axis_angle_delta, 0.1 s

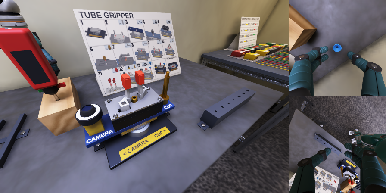R 330 -329 275, -1 0 -100, -95 31 0, 34, tips 0 -26 145, 12 25 147, -12 25 147. L 559 393 73, 0 0 -100, 25 97 0, 48, tips 0 34 145, 12 -32 146, -12 -32 146. Base. Head 0 38. Camera 194 0 237, 79 0 -61, 0 -100 0

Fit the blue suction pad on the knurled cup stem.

right position: 0.0 0.0 0.0; gripper: 3.4; thumb: 0.0 0.1 0.0; index: 0.0 0.0 0.0; middle: 0.0 -0.1 0.0
left position: 0.2 0.0 -2.9; gripper: 4.2; thumb: 0.0 -0.4 0.0; index: 0.0 0.5 0.0; middle: 0.0 0.4 0.0
head: 0.1 0.0
